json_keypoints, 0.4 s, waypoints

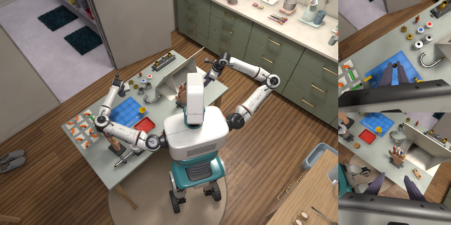R 415 -193 309, 23 33 -91, 82 -57 0, 70. L 605 374 167, 41 3 -91, 4 -100 -1, 17. Base. Camera -557 227 1526, 55 -9 -83, -26 -96 -7
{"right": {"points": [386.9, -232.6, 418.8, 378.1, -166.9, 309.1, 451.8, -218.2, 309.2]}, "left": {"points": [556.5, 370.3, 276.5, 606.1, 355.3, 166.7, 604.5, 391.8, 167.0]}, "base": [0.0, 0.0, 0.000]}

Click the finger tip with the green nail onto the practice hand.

{"right": {"points": [386.6, -232.5, 418.9, 377.8, -166.8, 309.2, 451.6, -218.0, 309.4]}, "left": {"points": [526.9, 281.0, 306.8, 566.6, 251.2, 197.1, 575.1, 269.3, 197.1]}, "base": [-0.1, 0.0, 0.000]}
